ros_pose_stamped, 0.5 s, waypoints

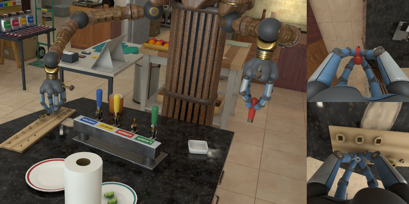R 718 -503 30, 0 0 -100, 84 -54 0, 15, tips 0 -17 178, 17 0 179, 0 17 179, -17 0 179. L 795 527 361, 0 0 -100, 74 -68 0, 22, tips 0 21 178, 21 1 179, 0 -20 178, -21 0 178. Base. Camera 2074 653 860, -85 -36 -40, -42 90 8
right_pose: {position: {x: 0.7181, y: -0.5029, z: 0.0303}, orientation: {x: 0.879, y: 0.478, z: -0.002, w: 0.001}}
right_gripper: {position: 0.0152}
right_thumb: {thumb_x: 0.0000, thumb_y: -0.0174, thumb_z: 0.1783}
right_index: {index_x: 0.0173, index_y: -0.0001, index_z: 0.1789}
right_middle: {middle_x: -0.0002, middle_y: 0.0173, middle_z: 0.1790}
right_ring: {ring_x: -0.0170, ring_y: 0.0000, ring_z: 0.1791}
left_pose: {position: {x: 0.7950, y: 0.5270, z: 0.3605}, orientation: {x: 0.915, y: 0.403, z: 0.000, w: 0.000}}
left_gripper: {position: 0.0220}
left_thumb: {thumb_x: 0.0000, thumb_y: 0.0214, thumb_z: 0.1782}
left_index: {index_x: 0.0210, index_y: 0.0011, index_z: 0.1786}
left_middle: {middle_x: 0.0002, middle_y: -0.0202, middle_z: 0.1782}
left_ring: {ring_x: -0.0210, ring_y: 0.0000, ring_z: 0.1784}
base: {forward: 0.0000, left: 0.0000, turn_left: 0.000}

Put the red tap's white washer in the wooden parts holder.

right_pose: {position: {x: 0.7186, y: -0.5032, z: 0.0312}, orientation: {x: 0.879, y: 0.477, z: -0.003, w: 0.001}}
right_gripper: {position: 0.0305}
right_thumb: {thumb_x: 0.0000, thumb_y: -0.0270, thumb_z: 0.1785}
right_index: {index_x: 0.0277, index_y: -0.0002, index_z: 0.1787}
right_middle: {middle_x: -0.0002, middle_y: 0.0278, middle_z: 0.1788}
right_ring: {ring_x: -0.0275, ring_y: -0.0001, ring_z: 0.1789}
left_pose: {position: {x: 0.7951, y: 0.5267, z: 0.3609}, orientation: {x: 0.915, y: 0.403, z: 0.000, w: 0.001}}
left_gripper: {position: 0.0072}
left_thumb: {thumb_x: -0.0020, thumb_y: 0.0084, thumb_z: 0.1712}
left_index: {index_x: 0.0060, index_y: -0.0003, index_z: 0.1706}
left_middle: {middle_x: 0.0004, middle_y: -0.0002, middle_z: 0.1663}
left_ring: {ring_x: -0.0080, ring_y: 0.0000, ring_z: 0.1722}
base: {forward: -0.0001, left: -0.0001, turn_left: 0.000}
